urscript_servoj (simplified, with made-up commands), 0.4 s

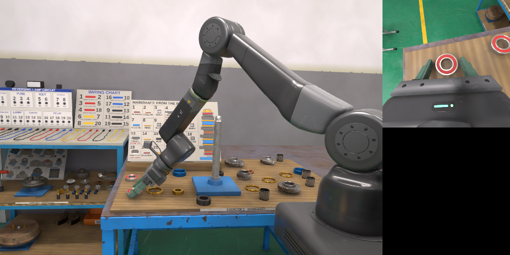R joints -42 65 73 83 28 67, 474 504 29, 8 71 -70, 99 -12 0, 69. Torso joints 484. Base. Camera -460 409 403, 98 -10 -16, -10 -99 3
servoj([-0.7339, 1.1338, 1.2791, 1.4406, 0.4957, 1.1674])
rq_move(94)
set_torso([0.484])
set_base([0.000, 0.000, 0.0000])

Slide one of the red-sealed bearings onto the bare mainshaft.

servoj([-0.7341, 1.1341, 1.2778, 1.4361, 0.4958, 1.1727])
rq_move(158)
set_base([0.000, 0.000, 0.0001])
